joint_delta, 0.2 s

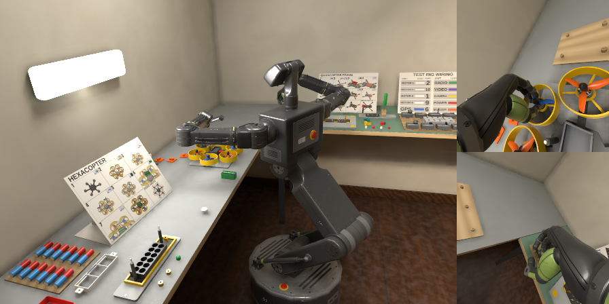R joints 92 86 -63 124 75 -92 54, 399 -393 1009, 1 0 -100, 94 -34 1, 11, tips 17 29 106, 18 65 108, 6 44 74, -10 40 66, -21 39 59. L joints 93 44 -94 103 61 -60 53, 557 134 883, 5 -2 -100, -96 28 -6, 13, tips 13 -34 123, 24 -64 125, 6 -60 124, -10 -42 56, -22 -42 51. Torso joints 315. Base. Camera -920 1186 1590, 71 -59 -39, -66 -74 -8

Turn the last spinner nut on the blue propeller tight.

R500500500500500500500499t500500500i499500500m500500499r500500500l500500500 L498429502503411310782501t501501501i500501500m500498501r500501502l501502503 B500500500
